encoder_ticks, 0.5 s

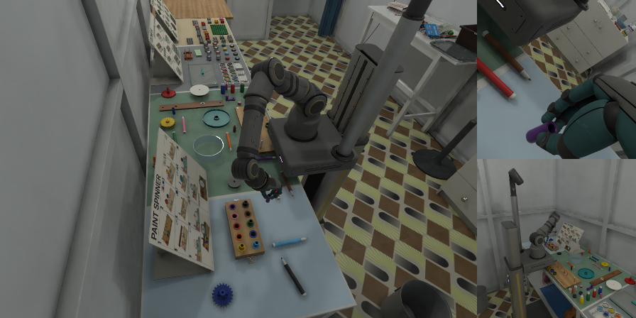R joints -9 50 47 92 -7 77 -127, 280 292 112, 0 0 -100, -100 -5 0, 8, tips 13 28 104, 20 49 105, 5 48 105. Torso joints 573. Base. Camera 519 758 858, -16 -65 -74, -98 19 5
1945,2612,2587,3092,1967,2921,598,8,13,28,104,20,49,105,5,48,105,573,0,0,2048

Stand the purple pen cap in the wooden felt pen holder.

1955,2734,2520,2816,1940,3054,558,0,14,37,101,19,45,103,5,43,103,573,0,0,2048
